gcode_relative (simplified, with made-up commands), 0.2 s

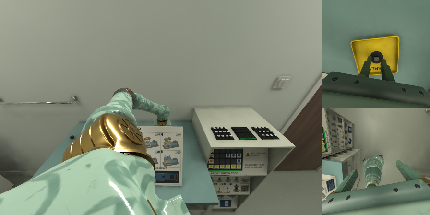R 448 -157 1184, 0 0 -100, 0 -100 0, 110. L 306 633 887, 0 1 -100, 93 -36 -1, 27. Base. Head 67 33. Camera 66 82 1516, 33 77 -55, 92 -39 0

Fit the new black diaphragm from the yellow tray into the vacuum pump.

T2 G91 G1 X0.3 Y0.4 Z-11.1
